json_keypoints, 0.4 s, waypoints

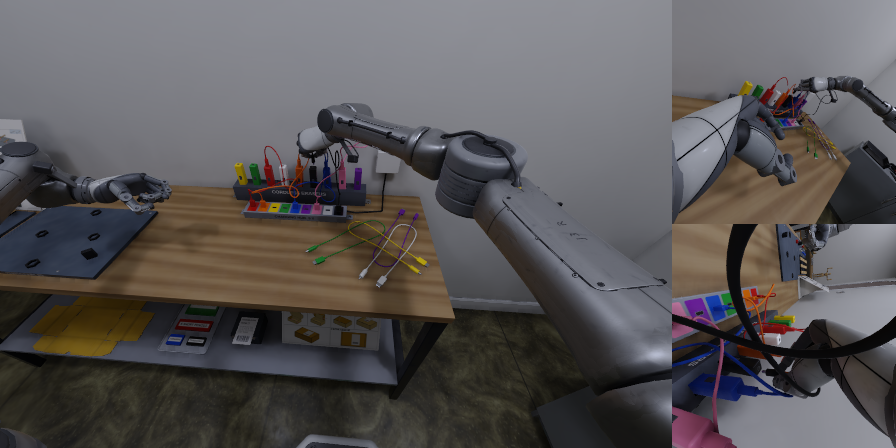R 875 142 182, 71 14 -69, -21 98 -1, 1, tips 16 37 134, 18 60 136, 7 49 68, -11 47 60. L 593 485 182, -33 -88 -34, -94 35 1, 14, tips 16 -29 122, 18 -72 123, 7 -47 80, -11 -44 71. Base. Head 4 42. Camera 140 10 556, 74 5 -68, 7 -100 0
{"right": {"points": [790.5, 125.1, 264.9, 877.3, 131.9, 181.6, 873.0, 152.6, 181.5], "thumb": [16.3, 37.2, 134.2], "index": [17.6, 60.1, 135.8], "middle": [6.7, 49.1, 67.6], "ring": [-10.7, 47.0, 59.9]}, "left": {"points": [632.1, 590.8, 223.0, 577.1, 490.9, 181.9, 608.8, 479.3, 181.7], "thumb": [16.2, -29.5, 122.1], "index": [17.9, -72.4, 123.3], "middle": [7.1, -46.5, 79.7], "ring": [-10.6, -43.5, 71.0]}, "base": [0.0, 0.0, 0.000], "head": [0.074, 0.737]}

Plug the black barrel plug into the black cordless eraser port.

{"right": {"points": [790.1, 129.6, 259.9, 875.5, 136.0, 175.2, 872.3, 155.7, 175.8], "thumb": [17.5, 48.0, 130.9], "index": [19.4, 48.7, 131.8], "middle": [6.6, 48.7, 67.7], "ring": [-10.6, 46.3, 60.1]}, "left": {"points": [631.9, 590.5, 223.2, 577.0, 490.7, 182.1, 608.7, 479.0, 181.9], "thumb": [16.7, -29.4, 122.2], "index": [17.9, -72.5, 123.3], "middle": [7.1, -46.6, 79.9], "ring": [-10.6, -43.7, 70.7]}, "base": [0.1, 0.0, 0.000], "head": [0.073, 0.737]}
